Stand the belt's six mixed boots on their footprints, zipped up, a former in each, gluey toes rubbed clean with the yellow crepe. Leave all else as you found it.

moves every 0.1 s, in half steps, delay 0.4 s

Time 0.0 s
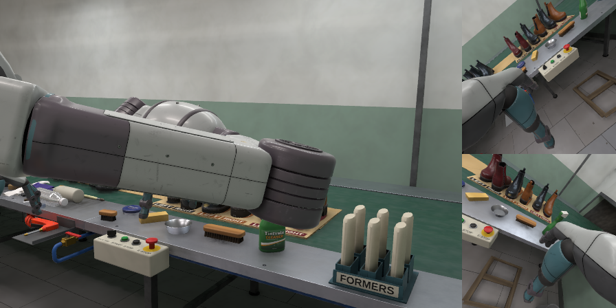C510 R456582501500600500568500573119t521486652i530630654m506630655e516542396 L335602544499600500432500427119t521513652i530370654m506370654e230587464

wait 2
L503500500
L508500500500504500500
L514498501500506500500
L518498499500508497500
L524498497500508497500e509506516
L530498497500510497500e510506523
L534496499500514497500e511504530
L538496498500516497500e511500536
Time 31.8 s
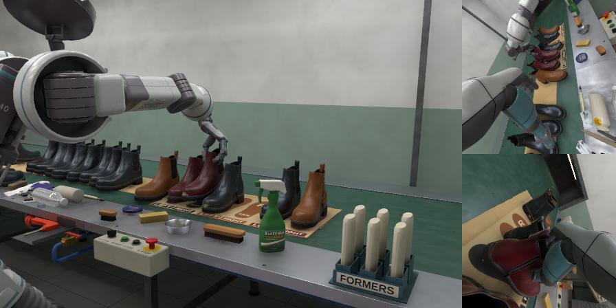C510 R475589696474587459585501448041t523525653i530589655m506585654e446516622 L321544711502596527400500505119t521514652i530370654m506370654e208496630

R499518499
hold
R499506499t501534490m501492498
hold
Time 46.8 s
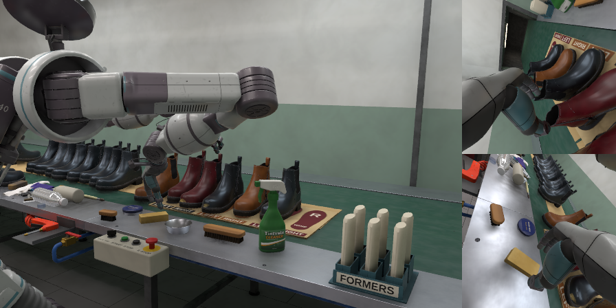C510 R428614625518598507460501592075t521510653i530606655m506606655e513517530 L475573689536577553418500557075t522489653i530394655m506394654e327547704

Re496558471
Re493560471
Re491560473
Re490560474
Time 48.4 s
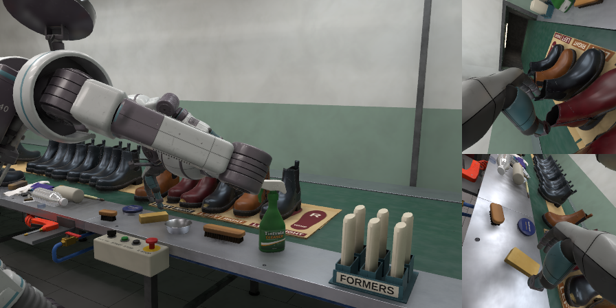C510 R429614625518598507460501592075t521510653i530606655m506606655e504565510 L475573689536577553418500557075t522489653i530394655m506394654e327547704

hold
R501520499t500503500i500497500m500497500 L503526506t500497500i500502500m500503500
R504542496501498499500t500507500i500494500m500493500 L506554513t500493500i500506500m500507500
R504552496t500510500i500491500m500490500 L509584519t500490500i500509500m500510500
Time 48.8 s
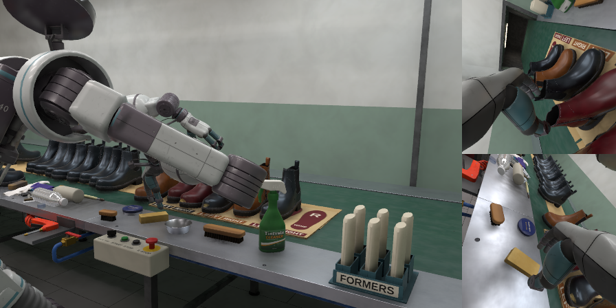C510 R428614625518598507460501592075t521510653i530606655m506606655e502568509 L475573689536577553418500557075t522489653i530394655m506394654e327547704

R506546497501498499500t500511500i500490500m500489500 L512590522t500489500i500510500m500511500e498534489
R503534497t500510500i500489500m500489500 L509586519t500490500i500511500m500511500e499530490
R503522497t500509500i500489500m500489500 L506566516t500491500i500511500m500511500
R500512500t500509500i500489500m500489500 L502550509t500504500m500505500
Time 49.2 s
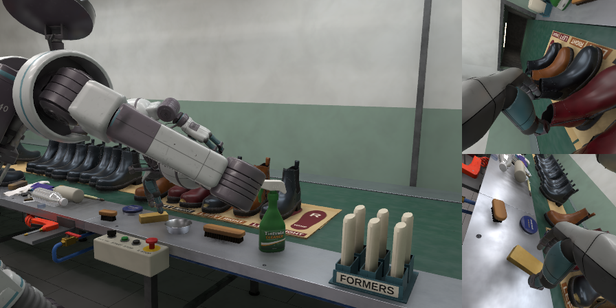C510 R429620625519598508459501591063t521516653i530600655m506599655e501571506 L476582691536577553418500557063t522484653i530400655m506401655e327551703

Rt500509500i500489500m500501500 L503530506501500499500i500506500m500501500
Rt500503499i500496499m500498499 L501520504t501493499i500504499m500502499
Rt501516496i499490497m500494498 Lt502477496i500512497m500507498
Rt503528492i499481494m500489497 Lt503465492i500520494m500511496
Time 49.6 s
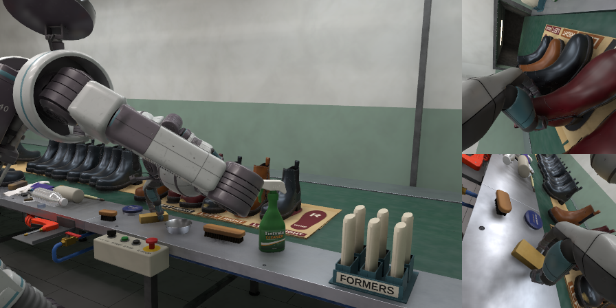C510 R429626625519598508459500591039t522527653i530587655m506586655e500573505 L478596694536577553418500557046t521478654i530411655m506412655e327557701

Rt503532490i499479493m500489496 Lt503464491i500523493m500512496
Rt503533490i500477493m500488496 L500502503m500513496
Re510482508 Li500523493
Re519464515
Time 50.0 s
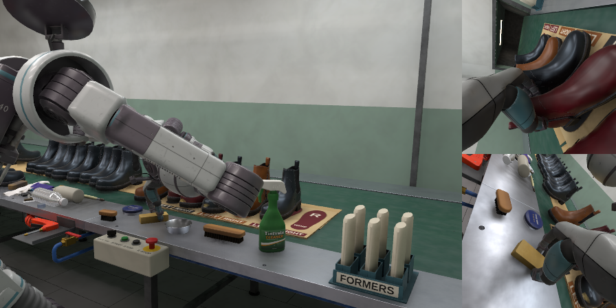C510 R430626625519598508459500591035t521529653i530585655m506585654e499573505 L478599695537576553418500557045t521478653i530413655m506412654e327558700

Rm501489497e523454519
Re523454519
Re522454521
Re520454519
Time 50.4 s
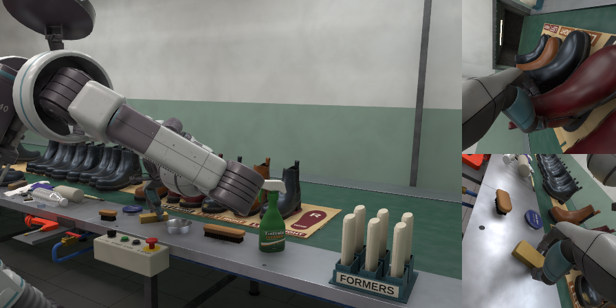C510 R430626625520598508459500591033t521530653i530584654m505583654e501569506 L478599695537576553418500557045t521478653i530413655m505413654e327558700

R501500499e519454521
Re517454522
Re515456522
hold
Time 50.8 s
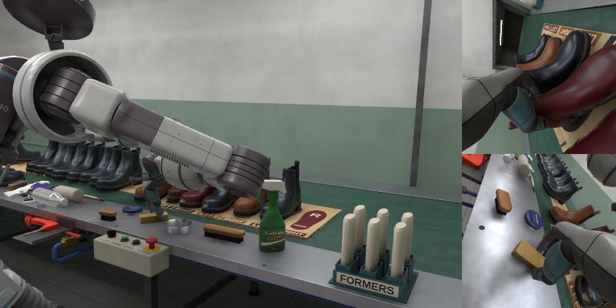C510 R429626625520598509459500591033t521530653i530584654m506584654e506560510 L478599695537576553418500557045t521478653i530413655m505413654e327558700

hold
R500500500
hold
hold
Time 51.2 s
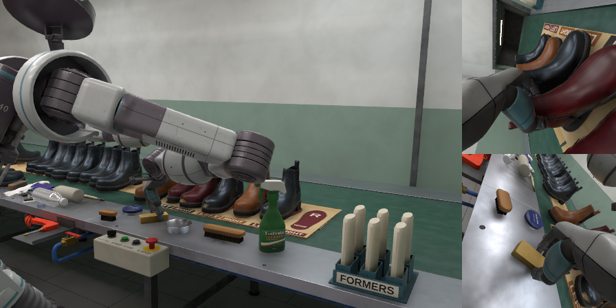C510 R430626625520598509459500591033t521530653i530584654m506584654e509552514 L478599695537576553418500557045t521478653i530413655m505413654e327558700

R500474503 L500508503
R501444504e511464509 L500514503
R506412513496494504500 L500520503
R512404522491486508500t504533489 L500524503
R520428533487476515500 L500526503
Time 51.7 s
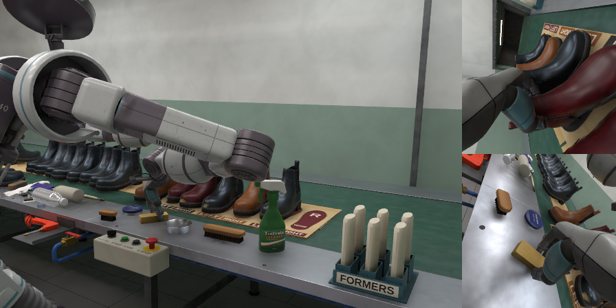C510 R430624624519598508459500591033t521530653i530584654m506583654e509552514 L478599695537576553418500557045t521478653i530413654m505413654e326558700

R526466544482468522500
R532490552479464525500e502468541
R531496558479462525500e492520548
R531502558478460526500e485552557
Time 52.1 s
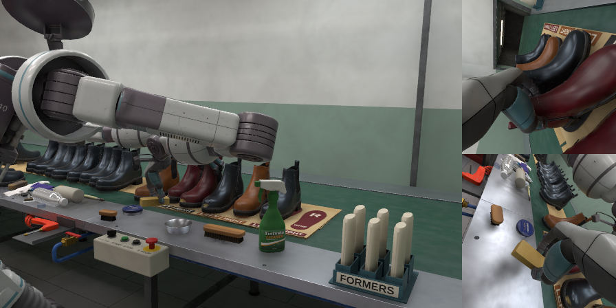C510 R431607627514599505450503587033t521530653i530584654m506584654e513537517 L478599695537576554417501556045t520478653i529413654m505413654e326559700

R533508560479462525500
R532516562481466523500
R529524555487476515500
R523528544493488507500
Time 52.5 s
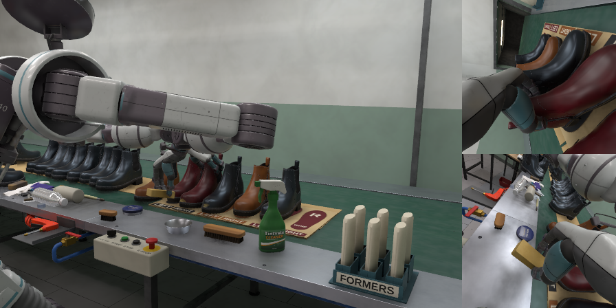C510 R436606637498600492428504569033t521531653i530584654m506584654e512537527 L478599695537575554417501556045t520478653i529413654m505413654e326559700

R520526531
R516520521
R511512512
hold
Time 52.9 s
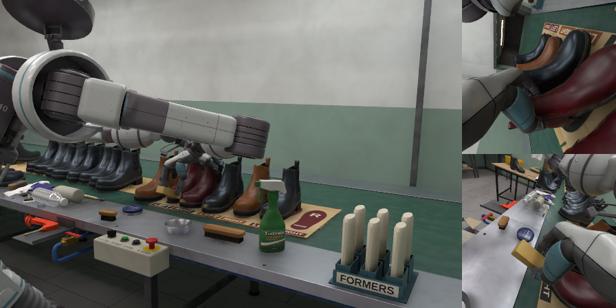C510 R441609647488597481416500554033t521531653i530584654m506584654e508544540 L478599695538576554417501556045t520478653i529413654m505413654e326559700

Rt505532490m500488496
hold
hold
hold
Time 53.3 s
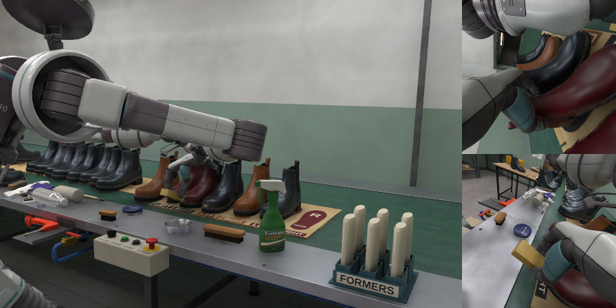C510 R443612649488597481416500554033t521531653i530584654m506584654e507546542 L478599695537575554417501556045t520478653i529413654m505413654e326559700

R503504503
R504504504
R504504504
hold
hold
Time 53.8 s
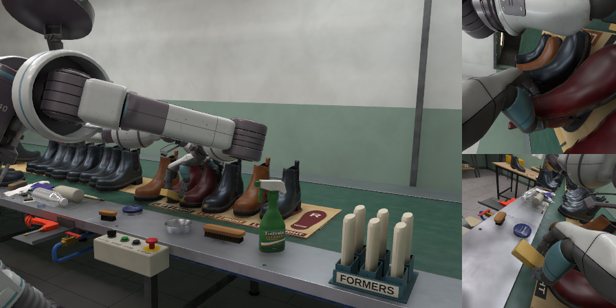C510 R443612649488597481416501555033t522530653i530584654m506583654e507546542 L478599695537575554417501556045t520478653i529413654m505413654e326559700

hold
R502504509
R506506516
R506508519501500501500
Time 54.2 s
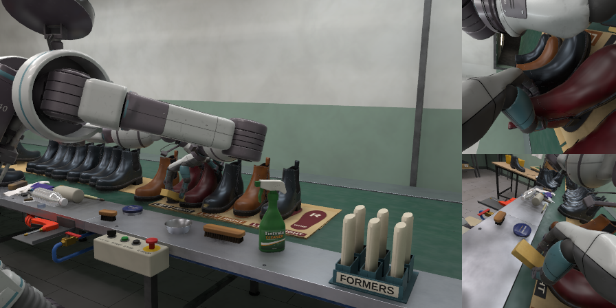C510 R443612650488597481416501555033t522530653i530584654m506583654e507546542 L478599695537575554417501556045t520478653i529413654m505413654e326559700

R506508519
R499508520
R489506521
R485504519
R491502514t503532490
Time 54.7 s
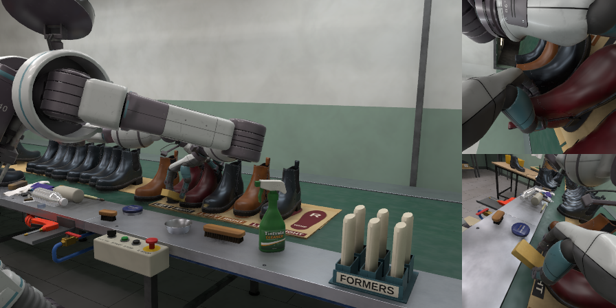C510 R444613652488598482416500555033t522530653i530584654m506583654e506547544 L478599695538575554417501556045t520478653i529413654m505413654e326559700

R504502504
R514504498
R526504490
R533504486499500501500
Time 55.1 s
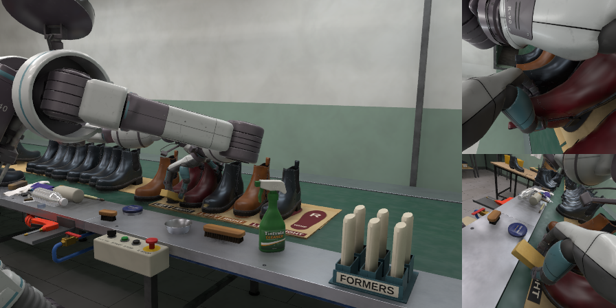C510 R441614656488598482416500555033t523530653i530584654m506583654e505548548 L478599695538575554417501556045t520478653i529413654m505413654e326559700

R536504486
R532504490
R518504499
R502504509
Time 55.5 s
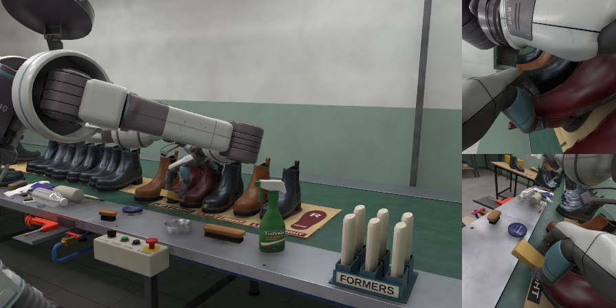C510 R444614654488598482416500554033t522530653i530584654m506583654e506548545 L478599695538575554417501556045t520478653i529413654m505413654e326559700

R489506518
R479504522
R476504522
R479504519t499533489m501491496
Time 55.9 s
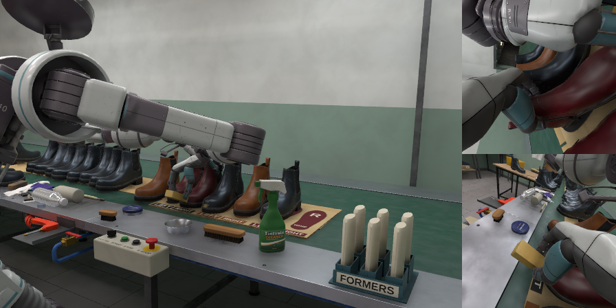C510 R446614652487597482416499554033t521531653i531584654m506584655e506549544 L478599695537575554417501556045t520478653i529413654m505413654e326559700

R494504508
R510502499
R524502491
R533504486
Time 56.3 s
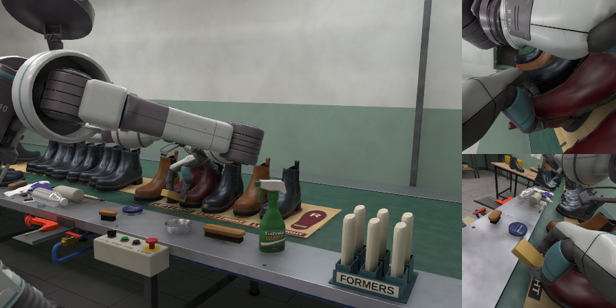C510 R442614655487597481416500555032t524530653i530584654m506582654e505549548 L478599695537575554417501556045t519478653i529413654m505413654e326559700

R536504486t501531490m500487496
R533504489
R518504499
R502506509
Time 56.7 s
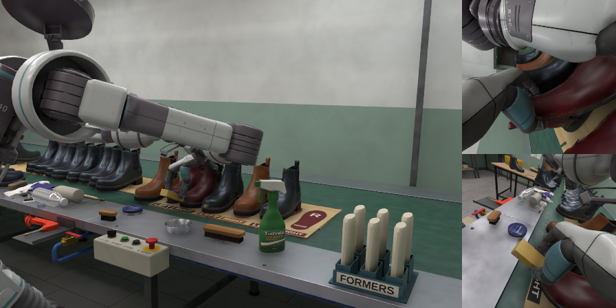C510 R443614654487597481416499554033t522531653i531585655m507585654e505550545 L478599695538575554417501556044t520478653i529413654m505413654e326559700

R489506518t505530491m500485495
R481504523
R478504523
R478502520m500490496 L500524503
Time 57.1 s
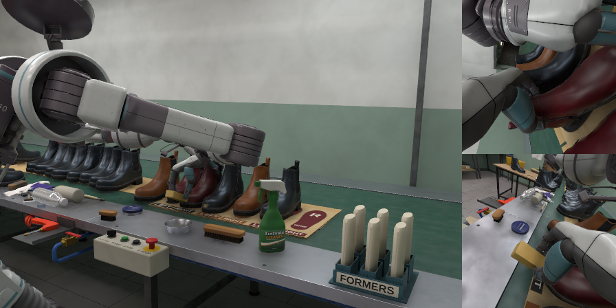C510 R446614652487597481416499554033t519532652i531584655m507586655e506550544 L478599695537575554417501556045t520478653i529413654m505413654e326559700

R492502510
R510502499
R526504490
R535504485
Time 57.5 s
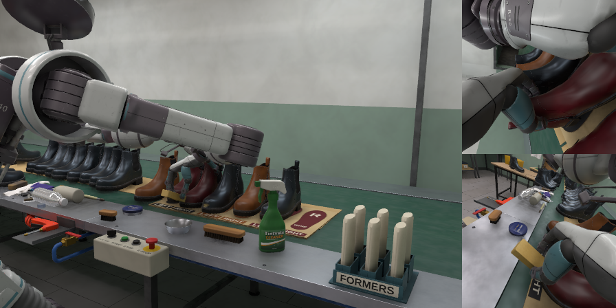C510 R442614655487597481416500555033t524530653i530584654m506582654e504551547 L478599695537575554417501556045t519478653i529413654m505413654e326559700

R536504486
R532504490
R518504499
R502504509m500486495
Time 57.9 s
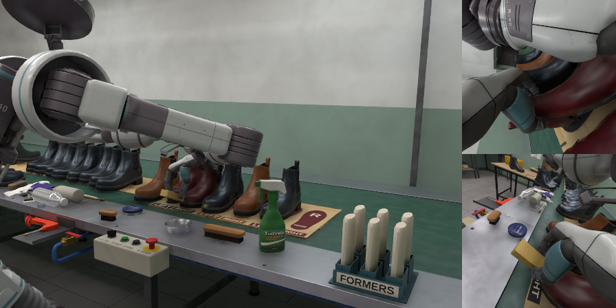C510 R443614654487597481416499554033t522531653i530584655m506584654e505551545 L478599695538575554417501556044t520478653i529413654m505413654e326559700

R489506518
R479504522
R476504522
R479504519
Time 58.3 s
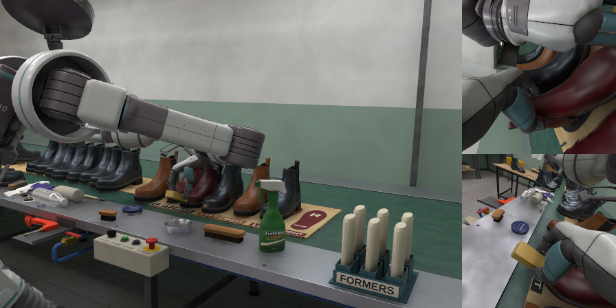C510 R446614652487597482416499554033t520531653i531584655m506585654e505551543 L478599695537575554417501556045t520478653i529413654m505413654e326559700

R495504510
R510502499t500533489m501490496
R523502490
R533504486
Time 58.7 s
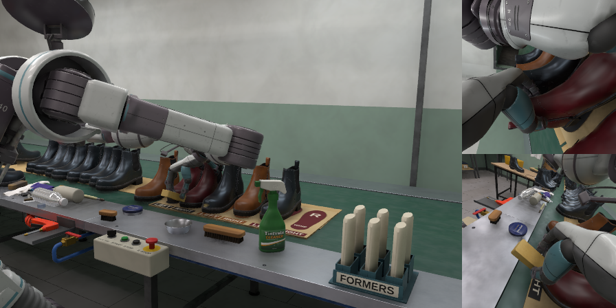C510 R442614655487597481416500555033t523530653i530584654m506582654e504552547 L478599695537575554417501556045t519478653i529413654m505413654e326559700

R536504486
R533504489t503531490m500486496
R518504499
R502506509
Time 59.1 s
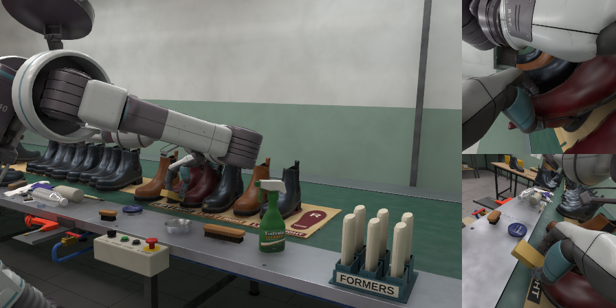C510 R443614654487597481416499554033t521531653i531584655m507584654e504552545 L478599695538575554417501556044t520478653i529413654m505413654e326559700

R497506511
hold
hold
hold
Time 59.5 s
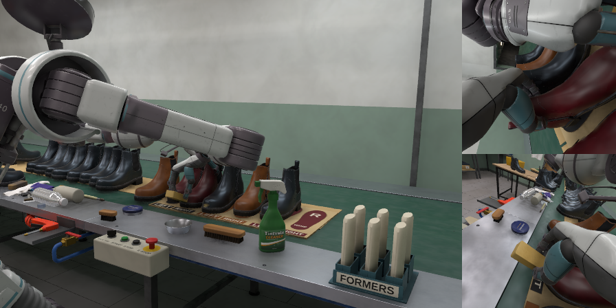C510 R446614652487597481416499554033t520531653i531584655m507585655e505552543 L478599695537575554417501556045t520478653i529413654m505413654e326559700

R494494487 L500518503t503478496i500513497m501507498
R486484467 L500512503t500496500i500502500m500501500
R497474440 L500506503t500501500i500499500m500499500
R521470425e523478425 L499496501
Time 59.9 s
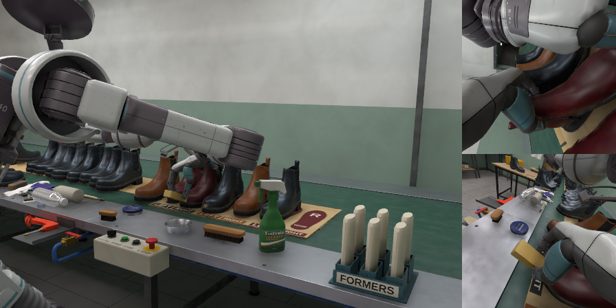C510 R446614653487597481416500554033t522531653i531584655m507584654e505552544 L478599695537575554417501556045t519478653i529413654m505413654e326559700

R553476419e524474413 L497474497t500501500
R573484423e520476412 L493450490i500500499m500499500
R578490431e512484421 L489422483t500504500i500497500m500496500
R569496445t504531490e507488437 L490406474t501505500i500491500m500491500
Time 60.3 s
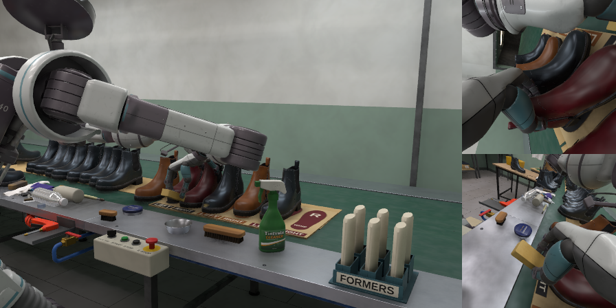C510 R445610644488598482416500555033t521531653i530584654m506584654e508550533 L478599695537576553417501556048t519479653i529411655m505411654e326558700

R554508470 L509402459t501507500i500488501m501489500
R540520493 L534420445t502508500i500487500m501488500
R525522510 L559452440m501491500
R515518513 L570484447t501503500m500495500e584496491
